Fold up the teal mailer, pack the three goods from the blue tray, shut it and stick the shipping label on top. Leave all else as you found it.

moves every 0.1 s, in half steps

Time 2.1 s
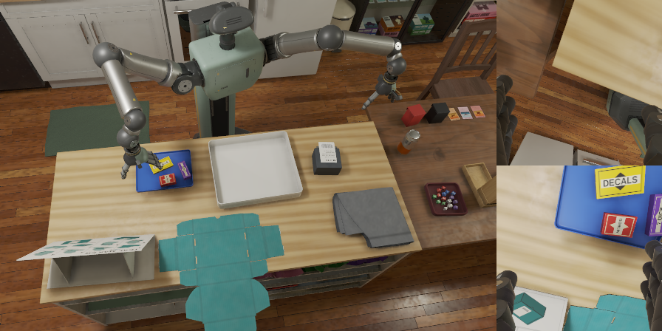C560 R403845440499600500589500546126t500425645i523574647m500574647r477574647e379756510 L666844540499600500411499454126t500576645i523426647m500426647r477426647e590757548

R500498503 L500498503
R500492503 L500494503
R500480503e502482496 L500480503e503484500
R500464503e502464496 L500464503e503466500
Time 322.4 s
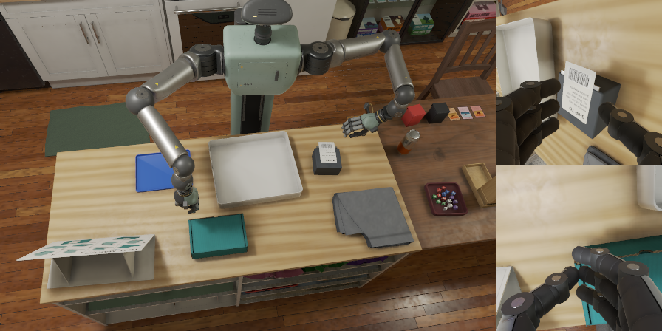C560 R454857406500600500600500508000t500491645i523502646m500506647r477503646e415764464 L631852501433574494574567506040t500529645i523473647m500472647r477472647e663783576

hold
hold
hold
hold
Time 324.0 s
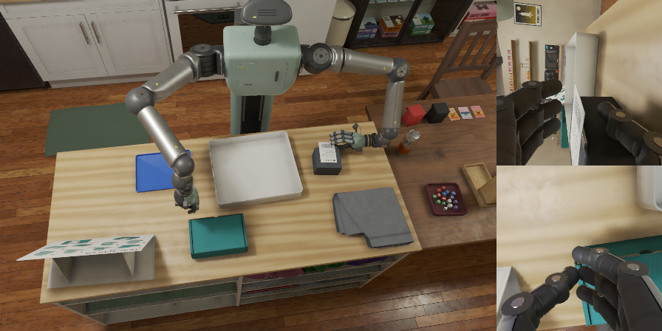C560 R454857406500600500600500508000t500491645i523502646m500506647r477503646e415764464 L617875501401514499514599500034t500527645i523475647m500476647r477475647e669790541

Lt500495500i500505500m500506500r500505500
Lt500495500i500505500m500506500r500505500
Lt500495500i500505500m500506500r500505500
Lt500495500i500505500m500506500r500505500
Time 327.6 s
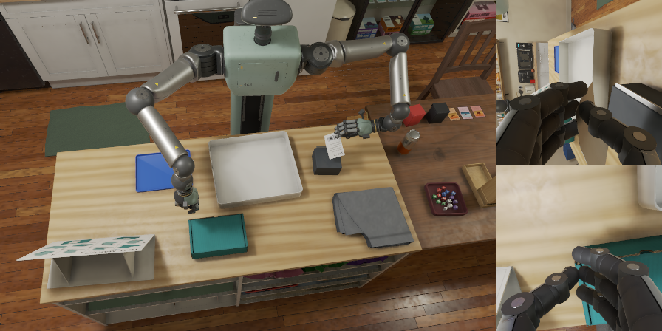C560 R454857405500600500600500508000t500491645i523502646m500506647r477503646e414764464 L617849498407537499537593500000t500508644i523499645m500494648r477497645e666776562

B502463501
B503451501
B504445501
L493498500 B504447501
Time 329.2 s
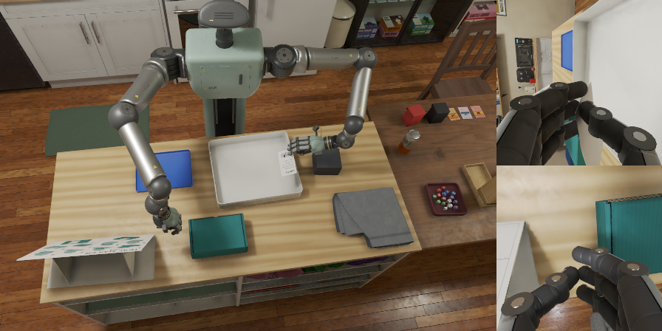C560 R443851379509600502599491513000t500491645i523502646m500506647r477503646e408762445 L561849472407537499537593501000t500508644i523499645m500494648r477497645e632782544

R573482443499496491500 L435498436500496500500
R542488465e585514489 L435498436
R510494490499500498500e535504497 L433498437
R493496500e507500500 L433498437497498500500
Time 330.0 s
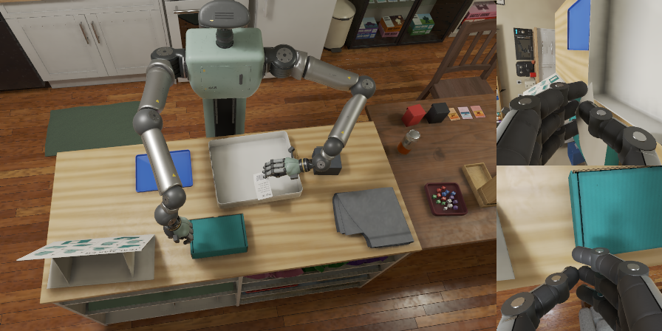C560 R453849370513599502598487514000t500491645i523502646m500506647r477503646e425764442 L533850443407537498537593501000t500508644i523499645m500494648r477497645e629792514

L435498436
L433498437
L433498437
L435498436499498498500
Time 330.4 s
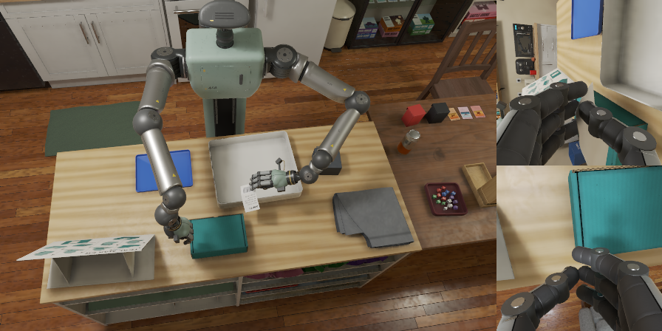C560 R453849370513599502598487514000t500491645i523502646m500506647r477503646e425764442 L519850428407537498537593501000t500508644i523499645m500494648r477497645e621796497

L435498436
L435498436
L435500436
L436500437e439506435
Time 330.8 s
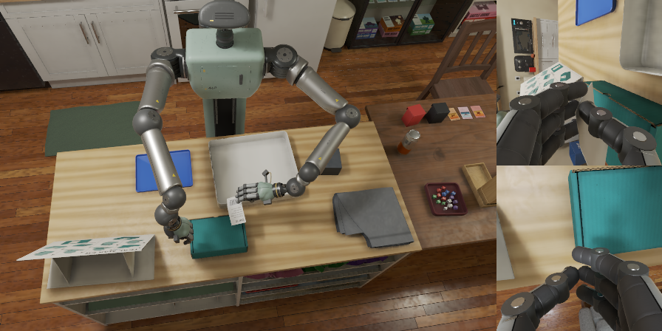C560 R453849370513599502598487514000t500491645i523502646m500506647r477503646e425764442 L505850413407537497537593501000t500508644i523499645m500494648r477497645e610799482

L435498436m500512494e433504437
L435498436e428504440
L438498441500498500500
L463498465
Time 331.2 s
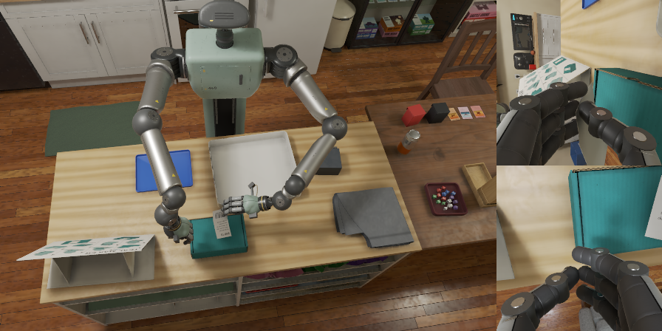C560 R453849370513599502598487514000t500491645i523502646m500506647r477503646e425764442 L491850399407537497537593502000t500508644i523499645m500495648r477497645e595800469

L489498491
hold
hold
hold
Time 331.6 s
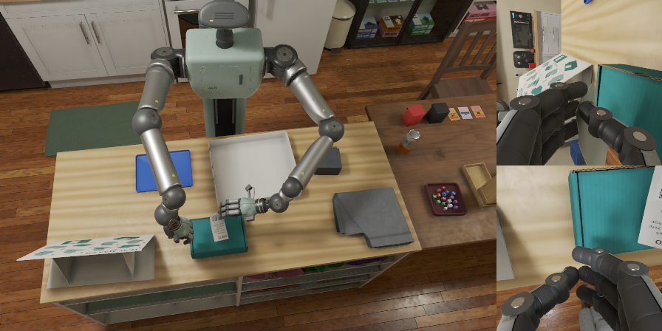C560 R453849370513599502598487514000t500491645i523502646m500506647r477503646e424764442 L490850397407537497537593502000t500508644i523499645m500495648r477497645e594800468

hold
hold
R497500507
R497500507
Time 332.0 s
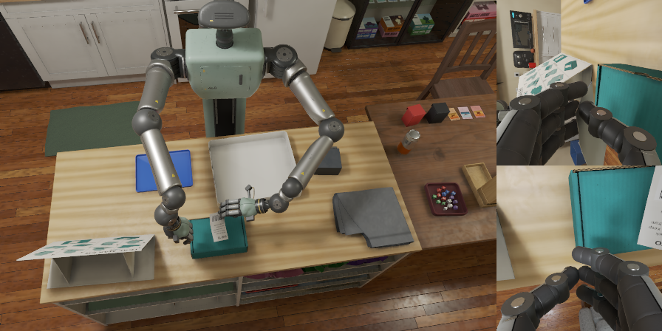C560 R453849370513599502598487514000t500491645i523502646m500506647r477503646e424764443 L490850397407537497537593502000t500508644i523499645m500495648r477497645e594800468

hold
hold
hold
L497514502500500493500t500491496i500502499m500513493r500503498
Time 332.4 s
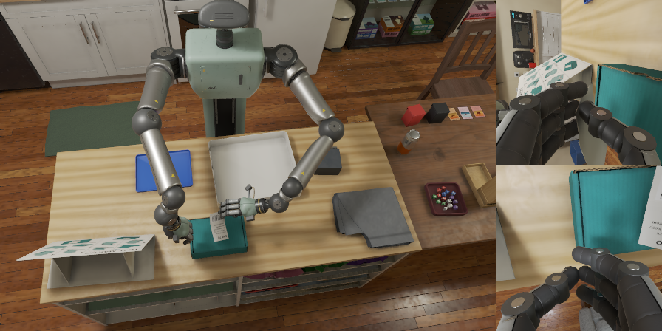C560 R453849370513599502598487514000t500491645i523502646m500506647r477503646e424764442 L490850397407537496537593502000t500508644i523499645m500495648r477497645e594800468

L492528503501498487500
L490532503500498486500r500503499
R505502507 L492534503498500484500
R533512511 L492534503500500483500
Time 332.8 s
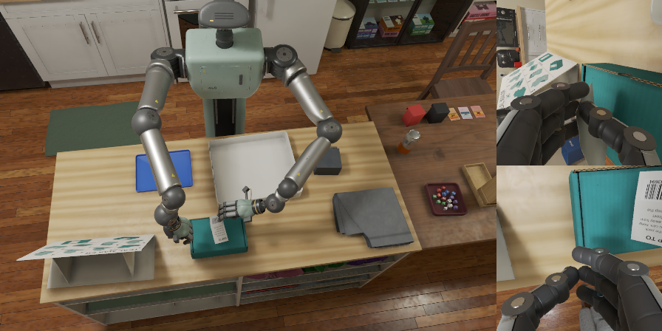C560 R453849370513599502598486514000t500491645i523502646m500506647r477503646e424764442 L488857397412547496547588502000t500508644i523500644m500495647r477498645e591799466

R563524519 L492530503500500486500
R578530523 L495528503501500487500
R579530522 L498526504501500492500
R576528520 L501522502500498493500
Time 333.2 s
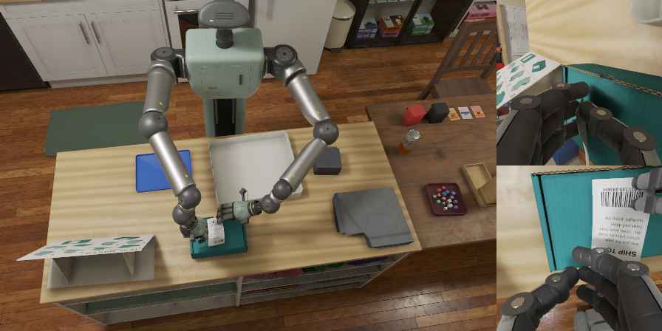C560 R469856374513599502598487514000t500491645i523502646m500506647r477503646e431768442 L487864397416555496554584503000t500508644i523500644m500495647r477498645e588799463

R574530521500498500500 L500522503500500493500
R564538521 L498512504
R548544515
R524548510
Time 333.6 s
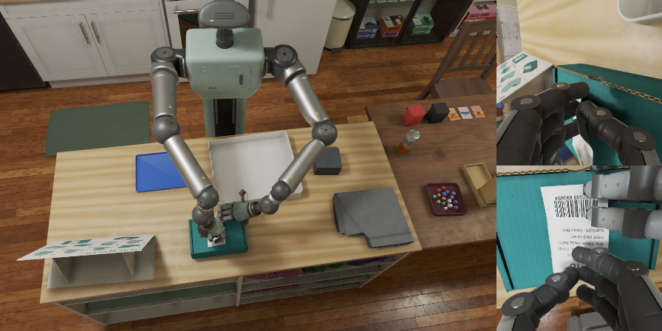C560 R483864377513599502598487515000t500491645i523502646m500506647r477503646e440774442 L487867398418557496557582503000t500508644i523500644m500495647r477498645e586799463

R506546505
R498536504
R498528504
R498522504
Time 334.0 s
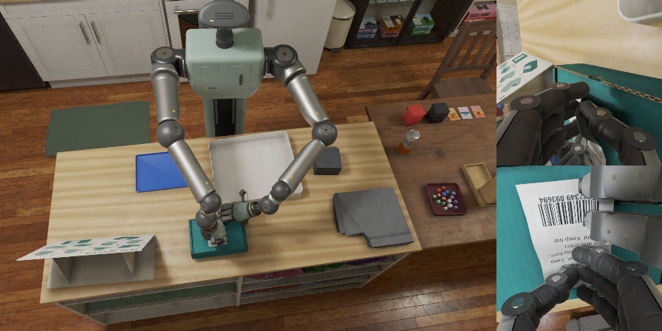C560 R484872377513599502598487515000t500491645i523502645m500506647r477503646e443779442 L487868398418557496557582503000t500508645i523500644m500495647r477499645e586799463

R497520507
R497520507t500507498i500498500m500494498r500498500
R497520507t500511495i500496499m500492496r500495498
Rt500511495m500491496
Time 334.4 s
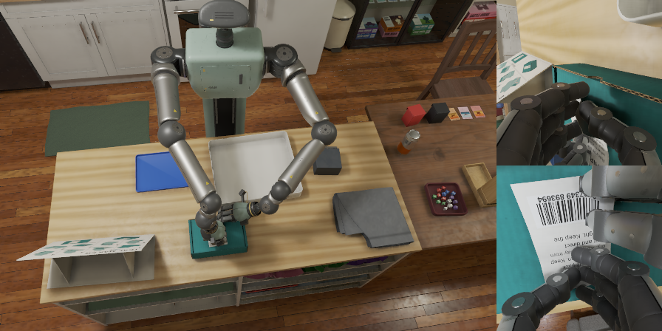C560 R484873377513599502598487515000t500493643i523502645m500506647r477501645e443780442 L487868398418557496557582503000t500508645i523500644m500495647r477500644e586799463

hold
hold
hold
L498500501
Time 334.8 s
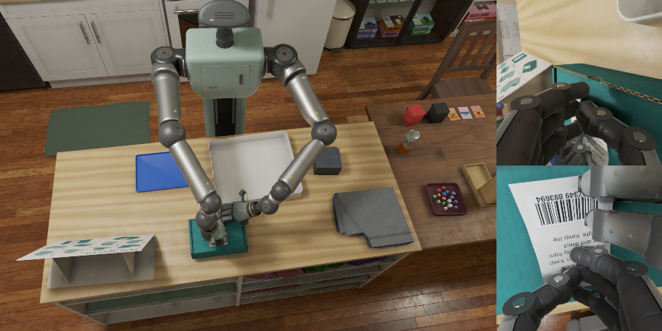C560 R484873377513599502598487515000t500494643i523501644m500506647r477498644e444780442 L487868398418557496557582503000t500508645i523500644m500495647r477500644e586799463

hold
hold
L500496500
L498500501
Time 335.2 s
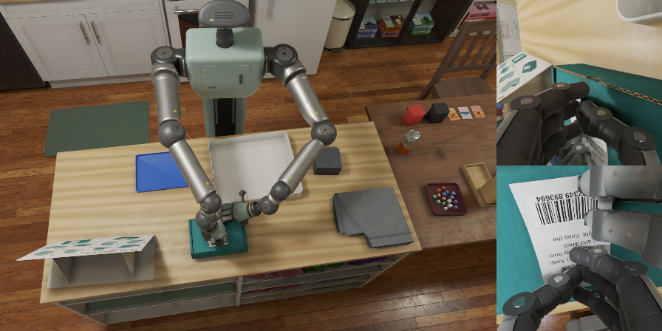C560 R484873377513599502598487515000t500494643i523500644m500506647r477498644e443780442 L487868398418557496557582503000t500508645i523500644m500495647r477500644e586799463

L498500501
hold
Rt500508496m500491497
Rm500492497 Lt500491496
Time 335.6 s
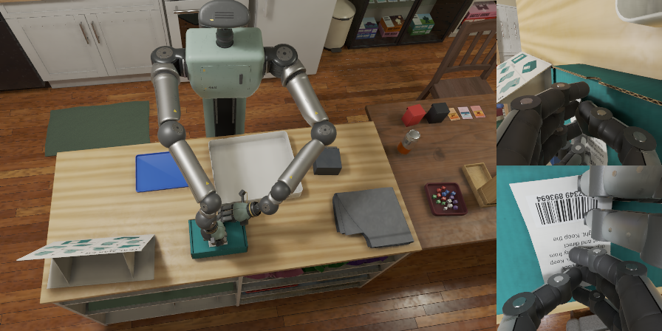C560 R484873377513599502598487515000t500495643i523499644m500507647r477498644e443780442 L487868398418557496557582503000t500508645i523500644m500495647r477500644e586800463

Lt500496498m500506497
Rm500491497 Lt500501500m500499500
Lt500502500i500499500m500499500r500499500
Lm500499500
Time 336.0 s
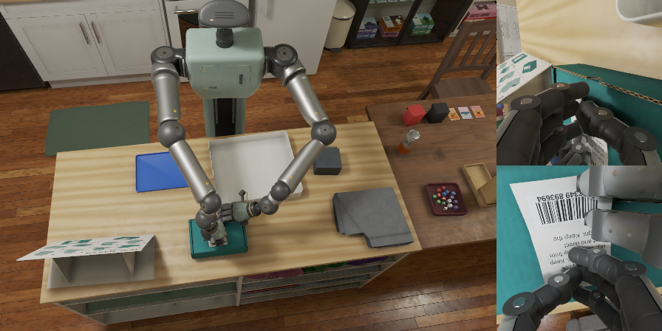C560 R484873377513599502598487515000t500495643i523499644m500507647r477498644e443780442 L487868398418557496557582502000t500510645i523500644m500493648r477500644e586800463

Lt500501500i500498500m500499500r500498500
Ri500499500 Lt500501500i500498500m500498500r500498500
Lt500504500i500494501m500495500r500494501
Rt500508497 Lt500509500i500488502m500491500r500488502
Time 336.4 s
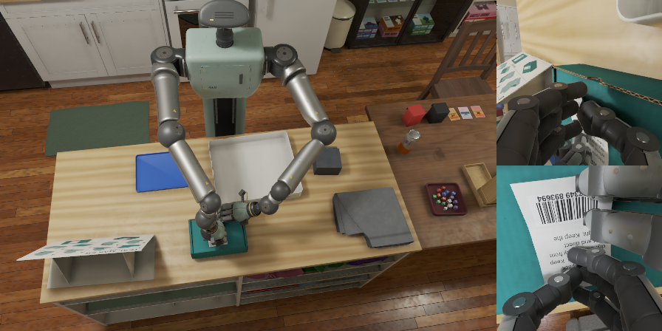C560 R484873377513599502598486515000t500495643i523498644m500507646r477498644e443780442 L487868398418557496557582502003t500512645i523497644m500491647r477497644e586800463

Lt500511499i500487502m500492499r500488502
Lt500510499r500490501
Lt500508500
Rt500508496m500490497 Lt500506500i500497500
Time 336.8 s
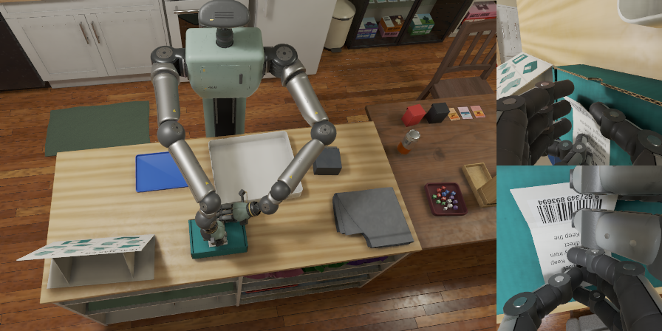C560 R484873377513599501598486515000t500495643i523498644m500507647r477498644e443780442 L487868398418557496557582502019t500521644i523485646m500484647r477485646e586800462

hold
Lt500504501i500499501r500499501
L503498500t500503501
L502494506t500502501
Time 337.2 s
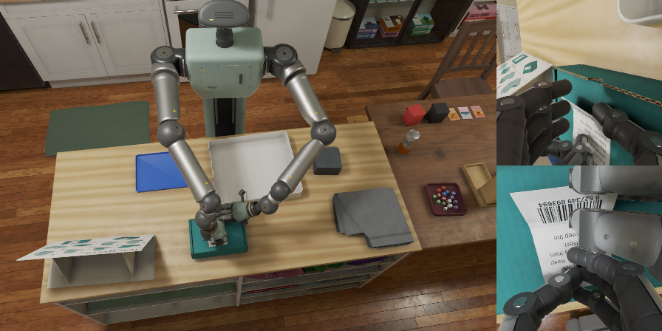C560 R484873377514599501598486515000t500495643i523498644m500507647r477498644e443780442 L487868398418557496557582502022t500523644i523483647m500483647r477483647e586799463

L501492509t500500501
L501492512
L499494513t500496500
L499494516t500494499
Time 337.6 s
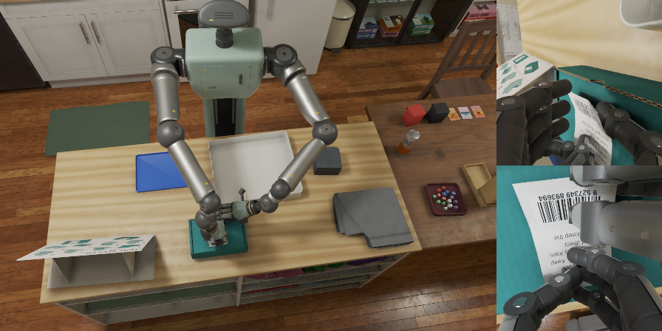C560 R484873377514599502598486515000t500495643i523498644m500507647r477498644e443780442 L486867399418557496557582502026t500526646i523483647m500483647r477483647e587799463

L499494516t500492499
Lt500491498
Lt500491498
L499498513t500490497
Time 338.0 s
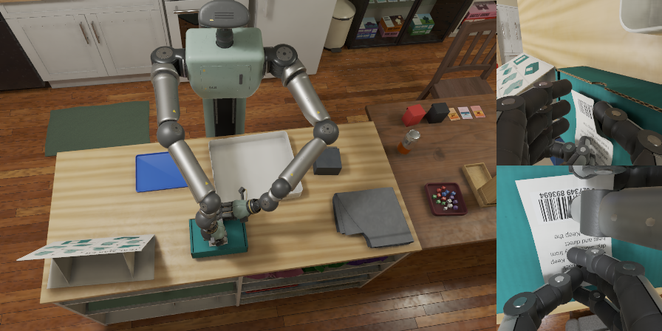C560 R484873377514599502598486515000t500496643i523498644m500507646r477498644e442780442 L487867400418557496557582502023t500524646i523483647m500483647r477483647e588799464

L499498516
L497496517t500490496
L496496518
L494496519t500490496
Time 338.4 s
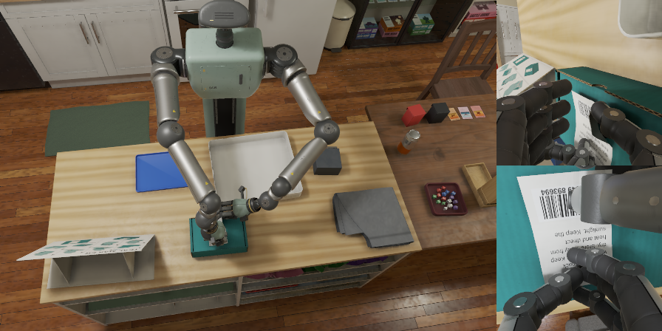C560 R484873377514599502598486515000t500496643i523498644m500507646r477498644e442780442 L487867401418557495557582502020t500521645i523483647m500483647r477483647e589799464

L496496518
L498498511t500498499
L499500506t500503502
L498500501t500504502
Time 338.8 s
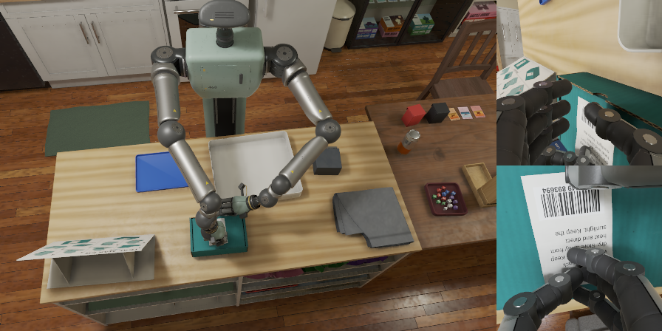C560 R484873377514599502598486515000t500496643i523498644m500507646r477498644e443780442 L486866404418557496557582502014t500515643i523483647m500483647r477483647e590800465

hold
L497500500
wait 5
L499502498
hold
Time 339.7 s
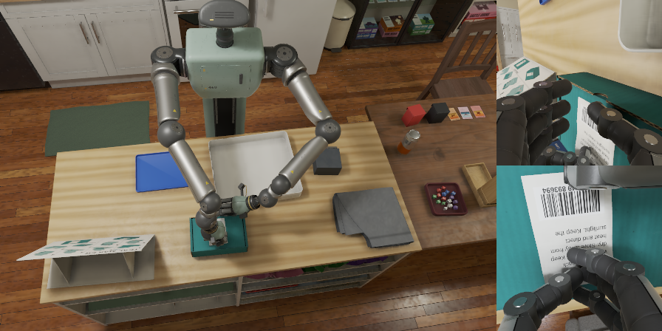C560 R484873377514599502598486515000t500496643i523498644m500507646r477498644e443780442 L486866404418557496557582502016t500517645i523483647m500483647r477483647e590800465

hold
hold
L510486510t500504500i500497499m500497500r500497499
L527472520t500508500i500493499m500493500r500493499
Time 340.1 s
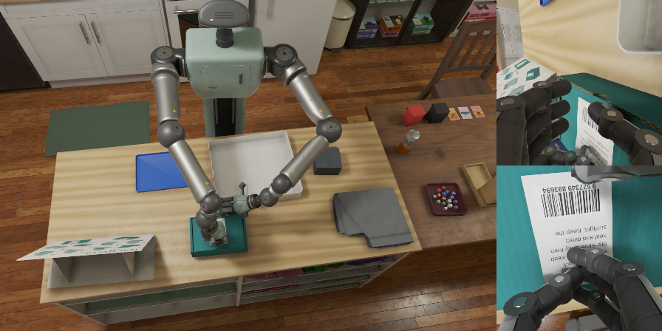C560 R484873377514599502598486515000t500496642i523498644m500507646r477498644e443780442 L488864405418557496557582502020t500519645i523482646m500482647r477482646e591799466

L552462522t500510500i500490500m500490500r500490500
R495512506 L573458520t500509500i500491500m500491500
R494492512 L584456519r500495500
R492474523 L586456517e553464541
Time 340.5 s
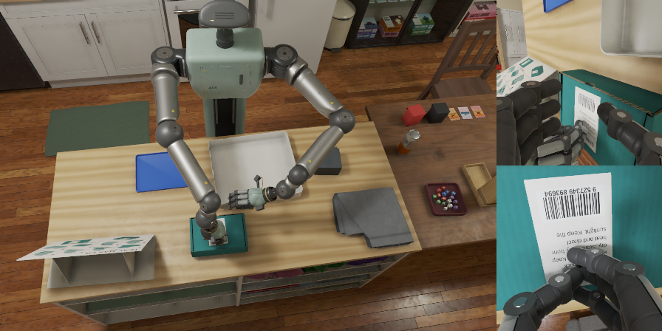C560 R484872378513599502598487515000t500496643i523498644m500508648r477498644e441779442 L504856409418557496557582503038t500528645i523473646m500472647r477473646e604794474

R483472549 L579458518
R474482575 L574458518500500500500
R477502571 L548472515
R484520553 L517490507
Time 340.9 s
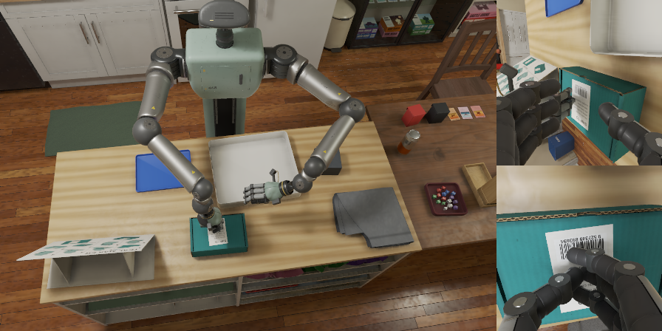C560 R480871391513599501598487515000t500496643i523498644m500508648r477498644e422775441 L517849413418557496557582502040t500529645i523472646m500472647r477473646e613788483

R492532527
R499530508 L499502498
R500518503t500504499i500502501m500492497r500502501
R497514502500500500500t500500501i500504502m500495499r500504502
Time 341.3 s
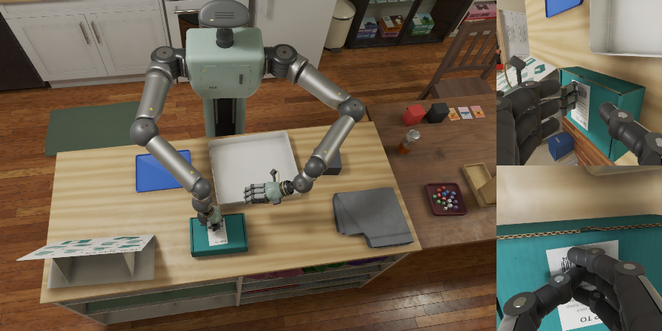C560 R479874393514599502598486515000t500495643i523498644m500507647r477499644e420777441 L518849413418557496557582502040t500529645i523472646m500472647r477473646e613788483

Rt500504499i500502501m500493498r500502501
R497512502t500508496i500498499m500490497r500498499
R497490502
R497462502
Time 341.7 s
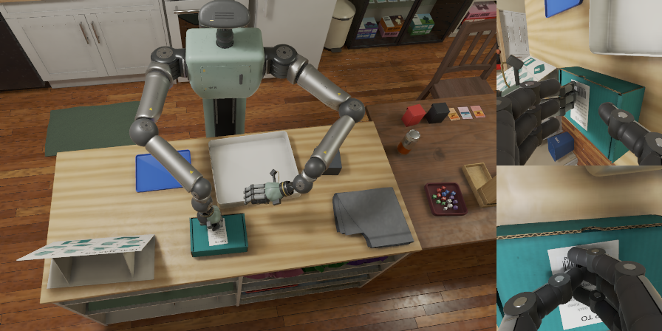C560 R479872393513599502598487515000t500495643i523498644m500508648r477498644e419777441 L518849412418557496557582503040t500529645i523472646m500472647r477473646e613788482

R495436503t500501498i500505501m500496497r500505501
R484428509t500485502i500521503m500509499r500521503
R462436515498500504500t500474502i500533503m500525500r500533503e474458509
R435450522499500508500t500472502i500526501m500521500r500526501e459450515
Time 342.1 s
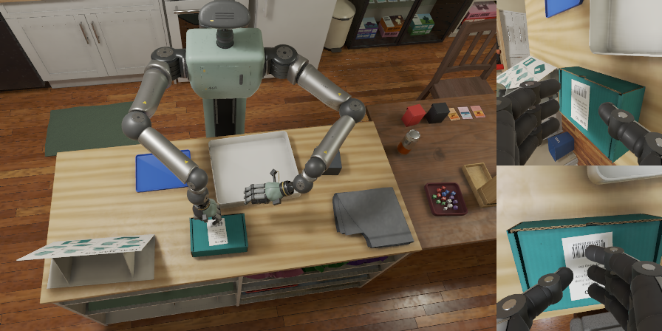C560 R474859395511599501598489515024t500480645i523521647m500521648r477521647e414769443 L518849412418557496557582503040t500529645i523472646m500472647r477473646e613788483

R418458526500500510500t500479501i500519500m500518500r500519500e449454519
R415464526500500507500m500509499e449458521
R415466526500500507500e450456526
R415464526500500510500e451462528
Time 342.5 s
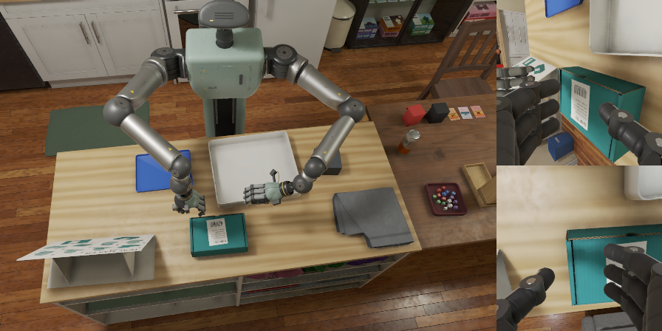C560 R455851400505600500599495515051t500465645i523533647m500534647r477533647e401758448 L517849412418557496557582503040t500529645i523472646m500472647r477473646e613788483

R416464527500500510500e454470528
R418466526499500508500i500501500e457462533
R445476519499500506500e477468523
R480490509e499486506
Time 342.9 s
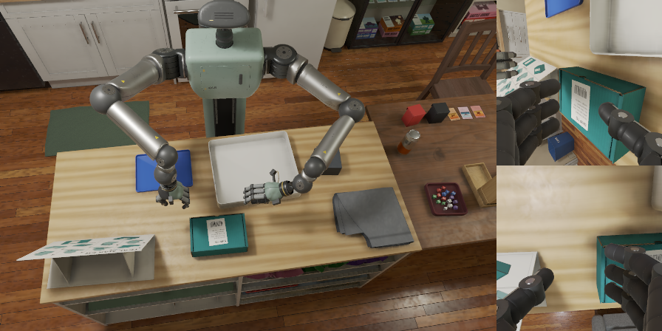C560 R441845404500600499599500515052t500464645i523534647m500534647r477534647e391750455 L517849412418557496557582503040t500529645i523472646m500472647r477473646e613788483

R497498502
hold
hold
hold
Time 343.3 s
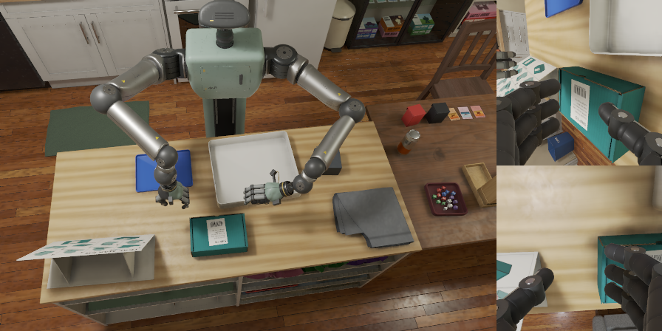C560 R441845404500600500599500515052t500464645i523534647m500534647r477534647e391750455 L518849412418557496557582503040t500529645i523472646m500472647r477473646e613788483

hold
R501498502 L499496506
hold
hold
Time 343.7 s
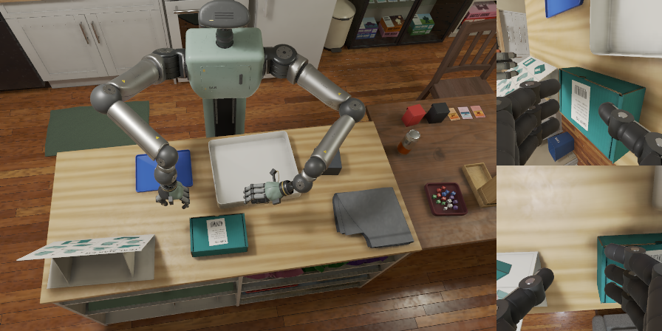C560 R441845404500600500599500515052t500464645i523534647m500534647r477534647e392750455 L517849413418557496557582503040t500529645i523472646m500472647r477473646e613788483

hold
hold
hold
hold
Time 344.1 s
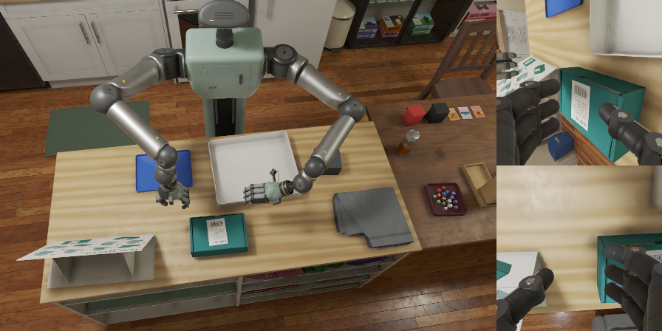C560 R441845404500600500599500515052t500464645i523534647m500534647r477534647e392750455 L517849413418557496557582503040t500529645i523472646m500472647r477473646e613788483

R500498503
hold
hold
hold
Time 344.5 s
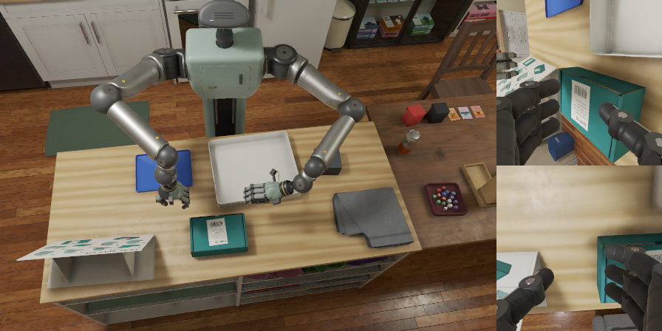C560 R441845404500600500599500515052t500464645i523534647m500534647r477534647e392750455 L517849413418557496557582503040t500529645i523472646m500472647r477473646e613788483

done
